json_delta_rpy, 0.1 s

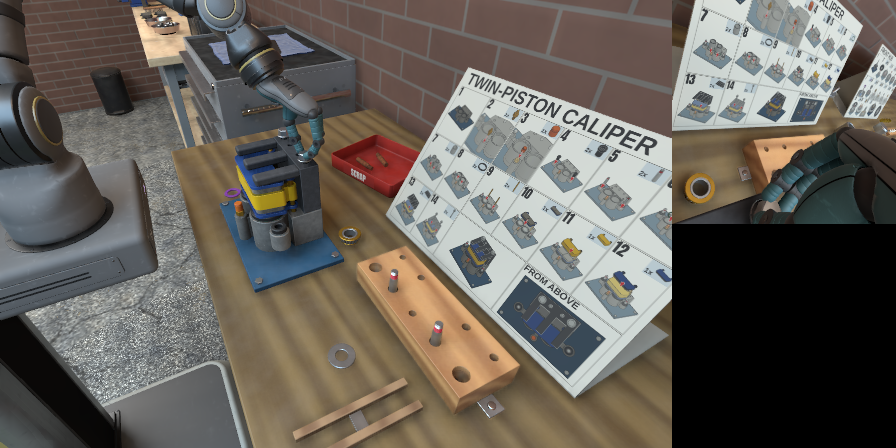R 438 -106 184, 0 1 -100, 53 -85 -1, 7, tips 15 29 104, 20 48 105, 4 50 105. Base. Camera 252 -620 457, 33 72 -62, 90 -44 -3

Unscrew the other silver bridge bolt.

{"arm": {"position": {"x": -0.6, "y": -0.5, "z": 0.2}, "rotation": {"roll": 0.2, "pitch": 0.0, "yaw": 7.3}, "grip": 0.00}}
